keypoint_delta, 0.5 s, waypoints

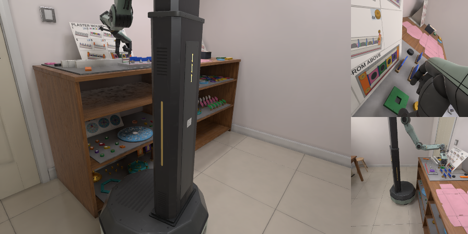R -372 97 1530, 1 100 0, 66 -1 75, 41, tips 19 15 142, 20 98 143, 8 52 89, -13 48 80. Base. Camera 1045, 1 35 94, 100 -2 0

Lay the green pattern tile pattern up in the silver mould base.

R497545502500499505496500496t500501500i500499500m500500499r500500500
